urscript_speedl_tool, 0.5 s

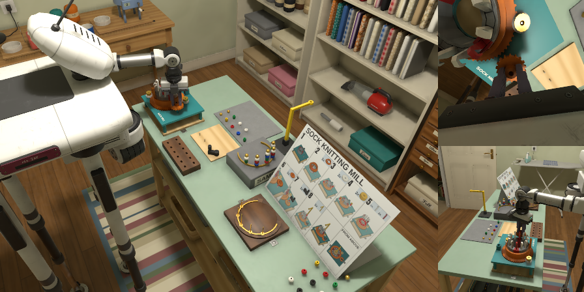R -188 955 1269, 0 100 0, 100 0 5, 20. Base. Camera 1083, 0 69 72, 100 0 0

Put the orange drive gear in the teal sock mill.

speedl(in_tool([0.001, -0.001, 0.046, 0.00, 0.00, 0.00]), a=5)
rq_move(222)
set_base([0.000, 0.000, 0.000])
